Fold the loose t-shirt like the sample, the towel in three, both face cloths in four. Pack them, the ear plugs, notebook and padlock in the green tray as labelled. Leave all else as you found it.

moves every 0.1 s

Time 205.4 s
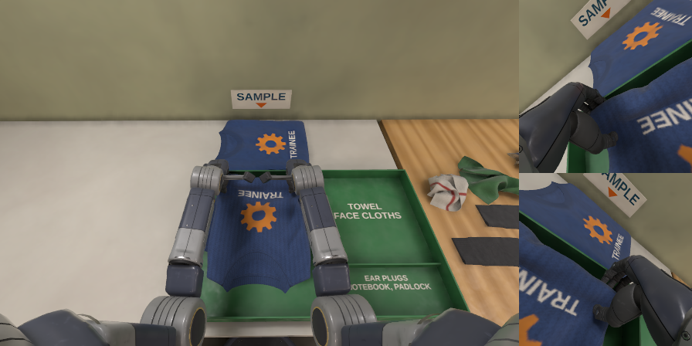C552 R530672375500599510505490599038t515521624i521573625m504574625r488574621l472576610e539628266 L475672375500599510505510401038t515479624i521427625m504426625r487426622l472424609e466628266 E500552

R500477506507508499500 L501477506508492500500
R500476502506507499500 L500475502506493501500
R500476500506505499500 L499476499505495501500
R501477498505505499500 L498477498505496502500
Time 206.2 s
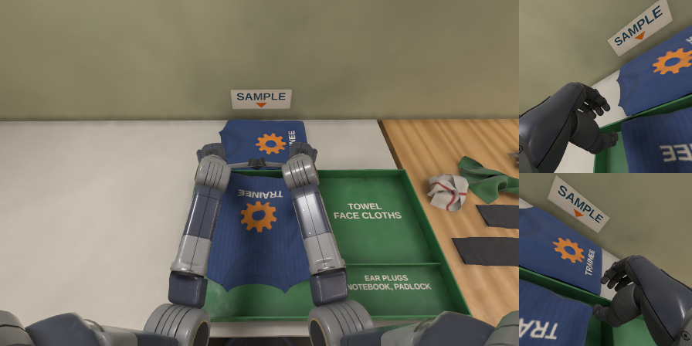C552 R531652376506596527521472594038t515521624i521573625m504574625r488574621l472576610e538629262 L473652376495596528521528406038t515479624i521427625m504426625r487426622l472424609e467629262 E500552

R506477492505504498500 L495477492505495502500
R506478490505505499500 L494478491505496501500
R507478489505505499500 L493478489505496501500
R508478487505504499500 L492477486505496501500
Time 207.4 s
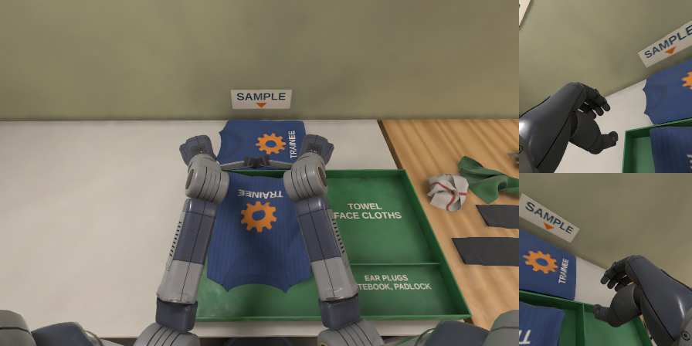C552 R537634367513591539531459586038t515521624i521573625m504574625r488574621l472576610e542631255 L467634367488591540530542414038t515479624i521427625m504426625r487426622l472424609e463632254 E500552

L499499499501499500500
L497497501502498499500
L494494503505498498500
R500499499 L491491505508497496500
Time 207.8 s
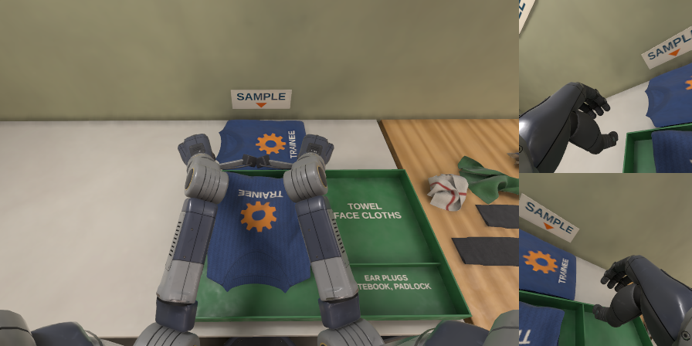C552 R537634367513591539531458586038t515521624i521573625m504574625r488574621l472576610e542631255 L466633368488589543533545417038t515479624i521427625m504426625r487426622l472424609e463632254 E500552

L488489507510495494500
L486486508512495493500e493501499
L484483508514495492500e490501498
L482480508517495491500e491502496
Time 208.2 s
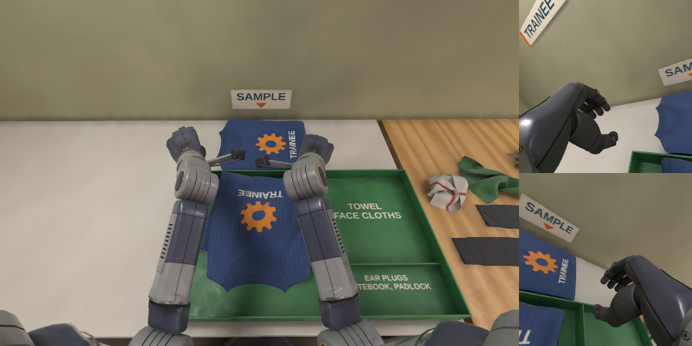C552 R537634367513591539531458586038t515521624i521573625m504574625r488574621l472576610e542631255 L460627373493581558544554428038t515479624i521427625m504426625r487426622l472424609e460632253 E500552

L482477507519497489500e491502495
L482474505520498488500e490502494
L482470503522499489500e490501493
L484464501524502490500e491501493
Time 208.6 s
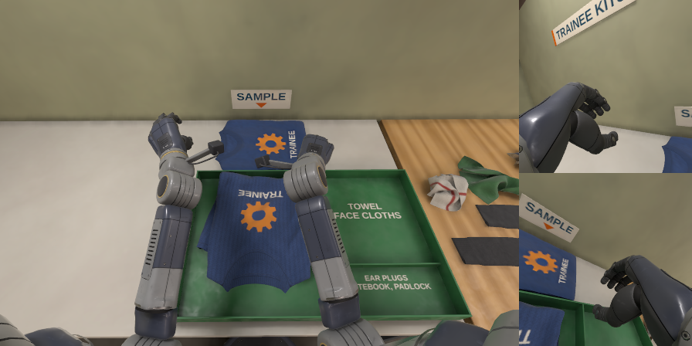C552 R537634367513591539531458586038t515521624i521573625m504574625r488574621l472576610e542631255 L452614377503561580556565449038t515479624i521427625m504426625r487426622l472424609e456633251 E500552

L488458497525506493500e492501493
L495453492525509497500e492501493
L504454488523513501500e493501493
L512460485519517504500e494500493
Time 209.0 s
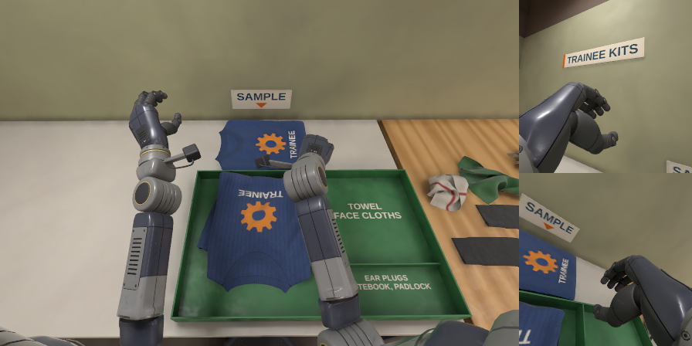C552 R537634367513591539531459586038t515521624i521573625m504574625r488574621l472576610e542631255 L450594375519528594555577466038t515479624i521427625m504426625r487426622l472424609e452633247 E500552

L520470482514521505500e496500493
L525484480508523506500e497501493
L528498479500523508500e497501493
L527509479494521511500
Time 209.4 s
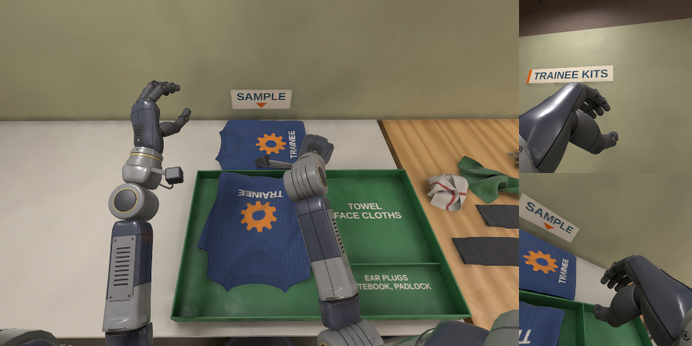C552 R537634367513591539531459586038t515521624i521573625m504574625r488574621l472576610e542631255 L462586366547520586535585461038t515479624i521427625m504426625r487426622l472424609e451634243 E500552

L524520481489518515500
L518527484486514518500
L509532486484509520500
L500534487483505521500
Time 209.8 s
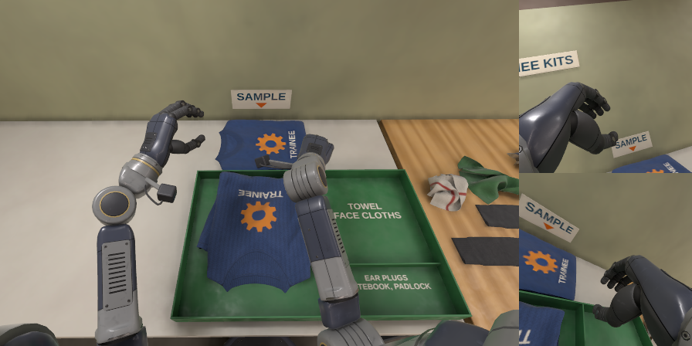C552 R537634367513591539531458586038t515521624i521573625m504574625r488574621l472576610e542631255 L470599358554549568503580440038t515479624i521427625m504426625r487426622l472424609e451634242 E500552

L492535488482502521500
L484535487481498519500e495500504
L478533485481495517500e494500502
L472532483480493516500
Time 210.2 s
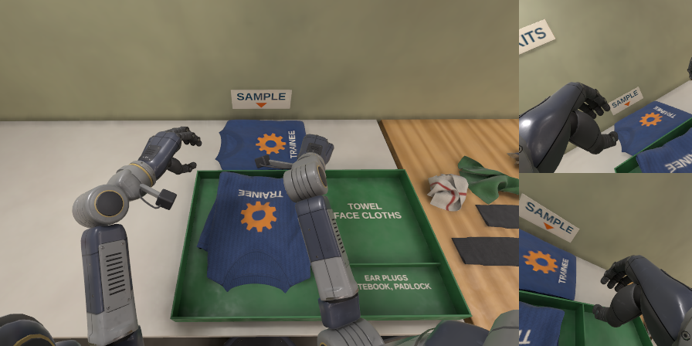C552 R537634367513591539531459586038t515521624i521573625m504574625r488574621l472576610e542631255 L462616352534579551484558420038t515479624i521426625m504426625r487426622l472424609e450634243 E500552

L471527483482492514500
L471521483484490512500
L472518483485490510500
L474514483487490508500
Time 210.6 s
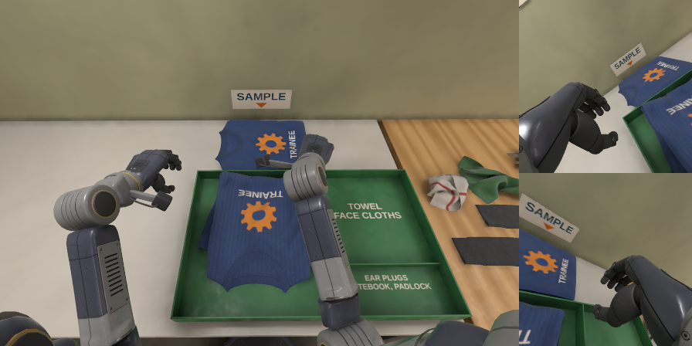C552 R537634367513591539531458586038t515521624i521573625m504574625r488574621l472576610e542631255 L449627345513594532488533406038t515479624i521427625m504426625r487426622l472424609e449634244 E500552

L477510485489491507500
L481508486491492505500
L486505489494494504500
L491503492496496503500
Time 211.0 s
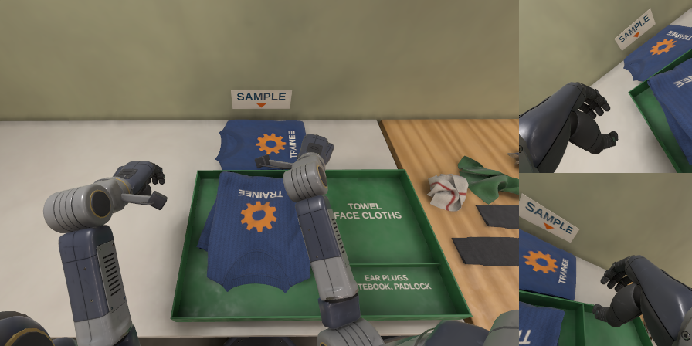C552 R537634367513591539531458586038t515521624i521573625m504574625r488574621l472576610e542631255 L439631339502598520498520402038t515479624i521427625m504426625r487426622l472424609e449634244 E500552

L495501495497497501500
hold
hold
hold
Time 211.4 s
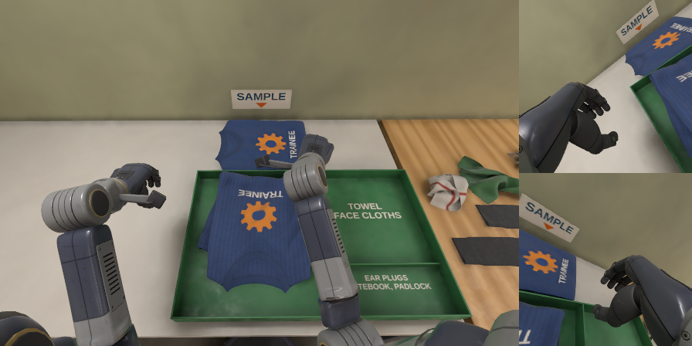C552 R537634367513591539531458586038t515521624i521573625m504574625r488574621l472576610e542631255 L438631337501599517500517401038t515479624i521426625m504426625r487426622l472424609e449634244 E500552

R501499499501501500500
R504495501503501499500
R507490504506502499500
R512484507510503499500
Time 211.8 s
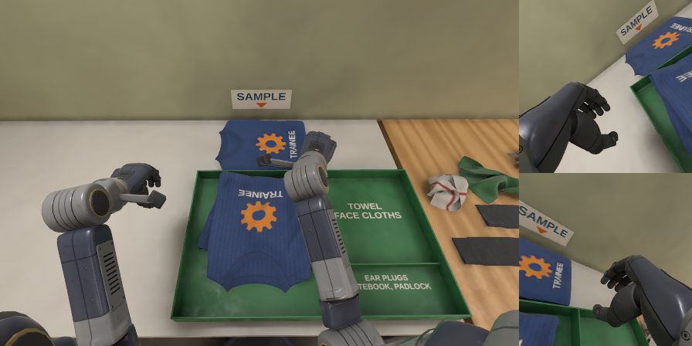C552 R540631369516588545532453582038t515521624i521573625m504574625r488574621l472576610e542631255 L438631337500599517500517401038t515479624i521426625m504426625r487426622l472424609e449634245 E500552

R515477509513503498500
R517470509517503497500e508501500
R518463509520503497500e510502499
R516458508523501496500e509502498
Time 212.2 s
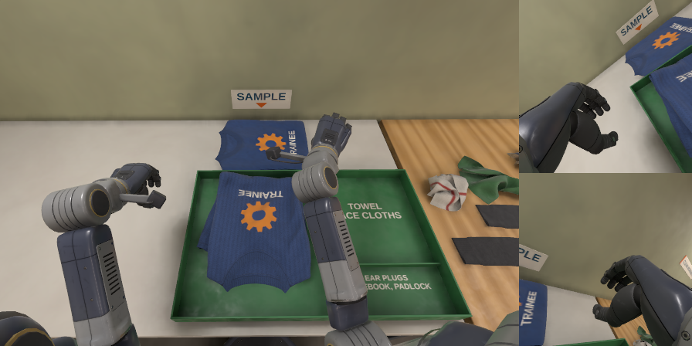C552 R547616374522572566533431565038t515521624i521573625m504574625r488574621l472576610e545632255 L438631337500599517500517401038t515479624i521426625m504426625r487426622l472424609e449634245 E500552

R512454506525498495500e509502496
R506452502525495494500e510502495
R499453498524491492500e511501494
R491457494522487491500e511501493
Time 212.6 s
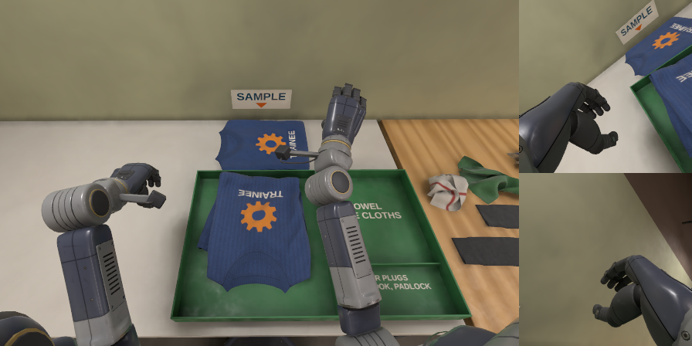C552 R548594376520541589519409538038t515521624i521573625m504574625r488574621l472576610e549633253 L438631337500599517500517401038t515479624i521426625m504426625r487426622l472424609e449634245 E500552

R482464491519484490500e510502492
R474475488515481489500e509502491
R469487486508478488500e509501490
R470497485502477488500e507501492
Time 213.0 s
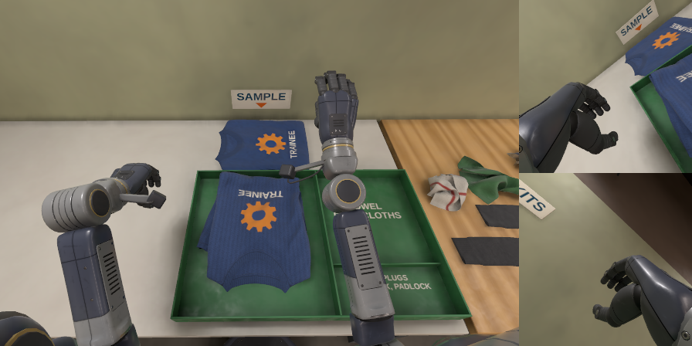C552 R536585371496524597493403524038t515521624i521573625m504574625r488574621l472576610e553633248 L438631338500599517500517401038t515479624i521426625m504426625r487426622l472424609e449634245 E500552

R476503485497479489500e506501495
R484509486492481489500e505500498
R493518487486485489500e504500499
R500526487482489490500e503500499
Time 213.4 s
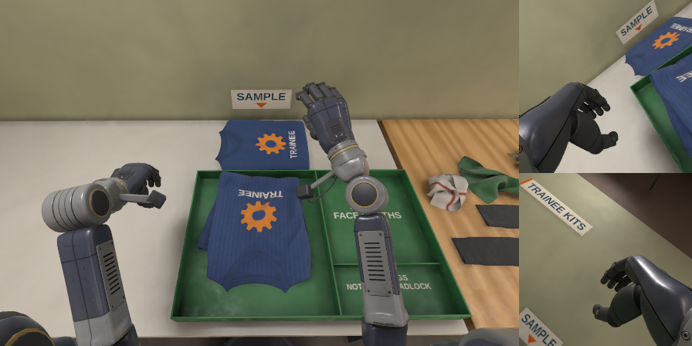C552 R529592366478541589470411534038t515521624i521573625m504574625r488574621l472576610e555633246 L438631338500599517500517401038t515479624i521426625m504426625r487426622l472424609e449634245 E500552

R509534487478493492500e503500498
R517538485475498493500e503500498
R524539484474503494500e502500499
R530538482473507495500e502500499
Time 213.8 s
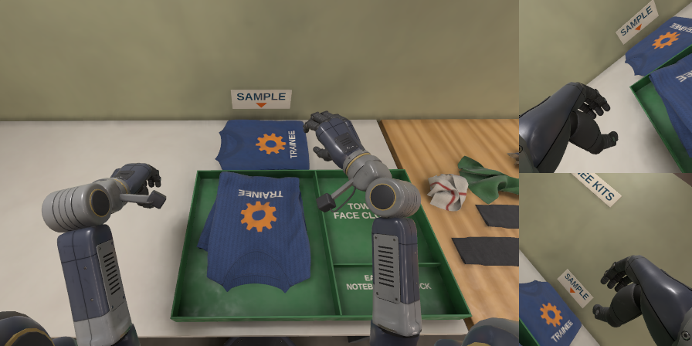C552 R537610358482572567463432564038t515521624i521573625m504574625r488574621l472576610e556634245 L438631338500599517500517401038t515479624i521426625m504426625r487426622l472424609e449634245 E500552

R533535480474510497500e502500500
R535531478476513498500e502500499
R535527477477514499500e502500500
R533522477480515500500e502500501
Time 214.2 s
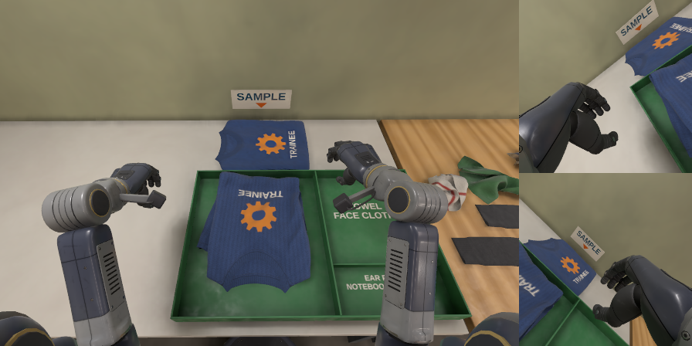C552 R553624348494592539478461589038t515521624i521573625m504574625r488574621l472576610e557634244 L438631338500599517500517401038t515479624i521426625m504426625r487426622l472424609e449634245 E500552

R529518478483515500500e502500500
R524514480486514500500
R519510483489511500500
R515506486492508500500
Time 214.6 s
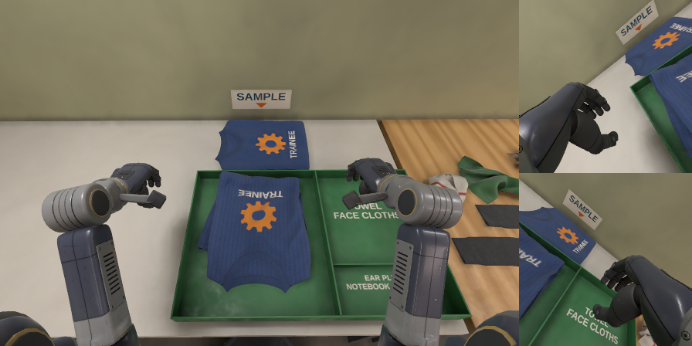C552 R563631339499598521496479598038t515521624i521573625m504574625r488574621l472576610e557634243 L438631338500599517500517401038t515479624i521426625m504426625r487426622l472424609e449634245 E500552

R510503491495506500500
R505501495497503500500
R501500498
hold
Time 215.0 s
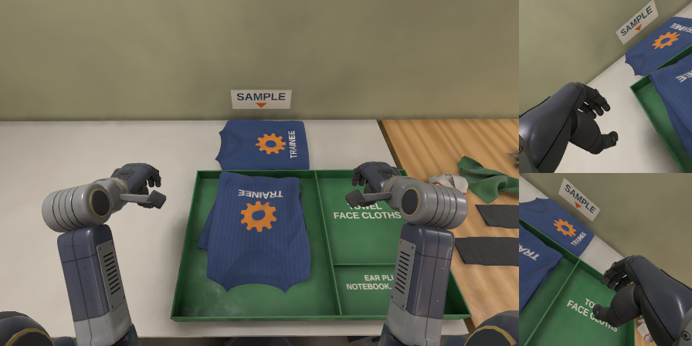C552 R565631337500599517500483599038t515521624i521573625m504574625r488574621l472576610e557634244 L438631338500599517500517401038t515479624i521426625m504426625r487426622l472424609e449634245 E500552

hold
hold
R496501503t500502500r500499500l500499500 L504501503t501497500i500501500r500501500l500501500
R492503507499500500500t501507499i500497500m500499500r500497500l500497500 L509503508499500501500t501492499i500503500m500502500r500502500l500503500
R487505512498500499500t500502500i500499500m500500501 L514505513498500501500t500497500i500501500m500501500r500502500
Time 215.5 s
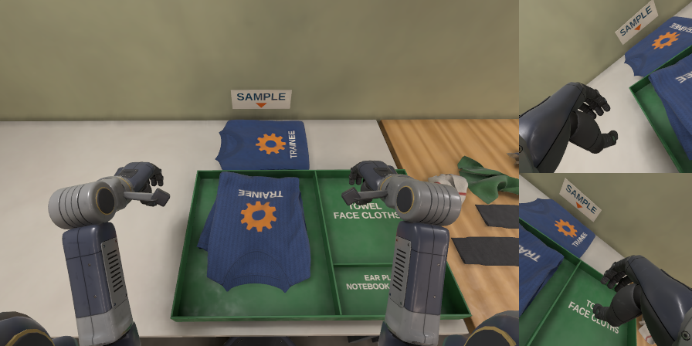C552 R563632339500599516500484599035t515523624i521573625m504573625r488573621l472575610e558634245 L440632340500599516500516401034t515476624i521428625m504427625r487427622l472425609e448634246 E500552

R484507515498500499500t501509499i500496500m500497500r500497500l500497500 L518507516498500500500t501491498i500505499m500503499r500503500l500503500
R483508516498500500500t500500501i500498500m500497500 L519509517498500500500t500501500i500501500m500501500
R483509515498500500500t500503500i500498500r500497500l500497500 L519509516498500500500t500493499i500505500m500502500r500503500l500503500
R483509514498500500500t500511497i500493499m500496499 L518509516498500500500t499503502i500501501m500502501
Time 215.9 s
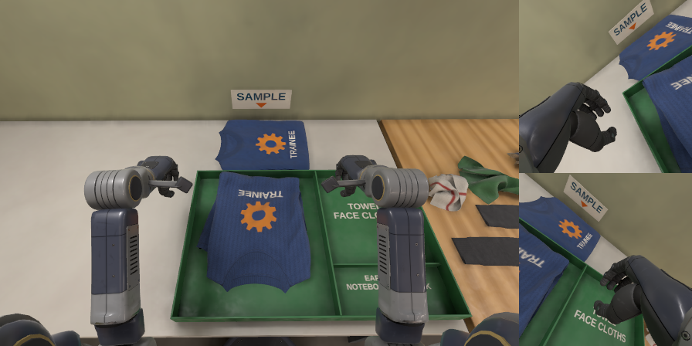C552 R556636346500599512500488599028t516527624i521570625m504571625r488570621l472572610e560633250 L448636347500599513500513401027t516472623i521431625m504429625r487430621l472428609e446633251 E500552

R483510514498500500500t499501500i500496500m500495500r500497500l500497500 L517510515498500500500t500499500i500501500m500501500r500503500l500503500
R483511514498500500500t500503500i500499500m500499500 L517510515498500500500t501489497i500506498m500504499
R484511514498501500500t500496502i500500501m500498501r500497500l500497500 L517510515498500500500t500499500i500504500m500505500r500504500l500503500
R484511514498500500500t500501500i500499500m500499500e506497515 L517511515498500499500
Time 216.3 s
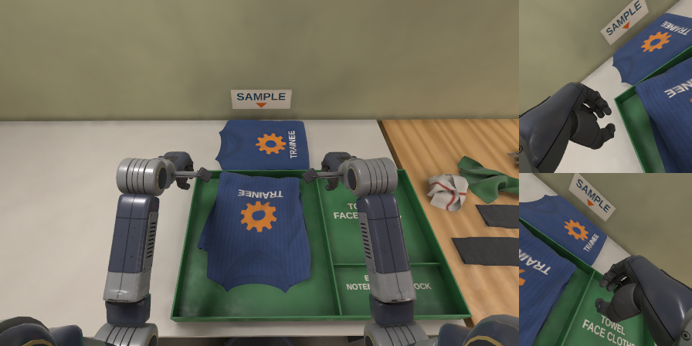C552 R549641353501600509501491600021t515531624i521566625m504567625r488566621l472569610e562632256 L455641354499600509500509400015t516465622i521436624m504433625r487434621l472432609e445632257 E500552

R484512513498500500500t501509498i499494499m500496499r500497500l501496500 L517512514498500500500t499504502i500501501m500504501r500503500l500503500
R485512513498500500500t500499500i500499500m500499500 L516512513498500500500t500498500m500501500r500502500
R483512513498500501500t500506498i500496499m500498499r500497500l500497500 L515512513498500500500t501487497i500506498m500503499r500502500l500503500
R483513512498500501500t499497502i500499501m500498501 L515512513498500500500t500499500i500501500m500501500
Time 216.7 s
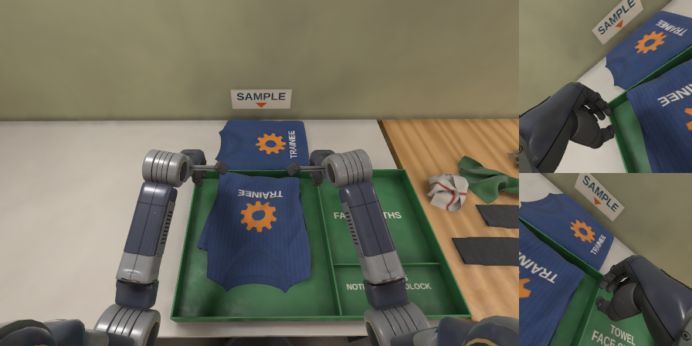C552 R542646359500600505500495600015t515534623i521563625m504565625r488563621l473565610e563630263 L463646360500600505500505400013t515465623i521438625m504437625r488437621l472435609e445631263 E500552

R484514512498500500500t500503500i500498500m500499500 L515513512498500500500t501493498i500504499m500504499r500501500
R483514512t501513496i500493498m500496499 L516514511t499506502i500499501m500501500
R482515511499500500500t500498500i500500501m500498500 L516514511499500500500t500497500i500501500m500501500
R482516510499500500500i500502501 L516515511t499505502i500498501
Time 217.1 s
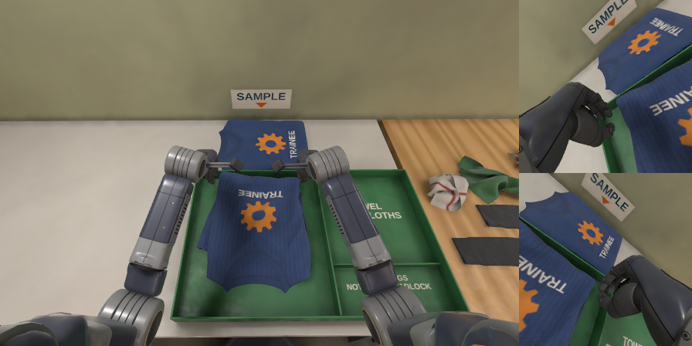C552 R534653364500600502500498600003t516542621i521558624m504561624r488562621l472564610e562629268 L470653365499600502500502400010t515464624i521440625m504439625r488438621l472436609e446629268 E500552

R484517510499500500500t499490503 L514515511499500500500
R488518510 L511517510
R493519510500500500500 L507518509t500502500
R496520509 L504521508500500499500
